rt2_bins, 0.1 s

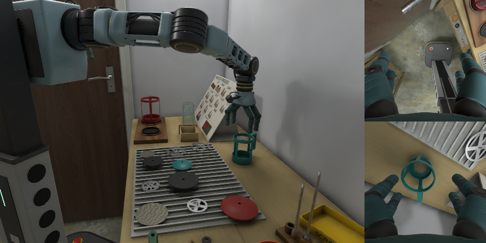R 373 -617 907, 0 1 -100, 46 89 1, 90, tips 18 -53 131, 19 53 131, -19 53 131, -19 -53 131. L 403 216 1149, 0 0 -100, 0 -100 0, 112, tips 19 66 131, 19 -66 131, -19 -66 131, -19 66 131. Base. Camera -480 -759 1201, 86 40 -32, 42 -91 -1

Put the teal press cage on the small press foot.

0 128 127 128 128 128 128 49 128 128 128 128 128 128 128 128 128 128 128 128 128 128 128 128 128 128 0 128 128 128 128 128 128 128 128 128 128 128 128 128 128 128
